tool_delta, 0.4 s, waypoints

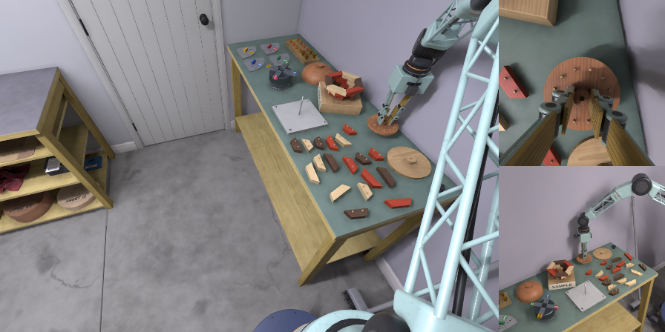R 624 715 838, 0 100 1, 100 0 -9, 27. Base. Camera 795, 0 78 62, 100 0 0

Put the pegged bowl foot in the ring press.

R526381422500499500473 B500500500
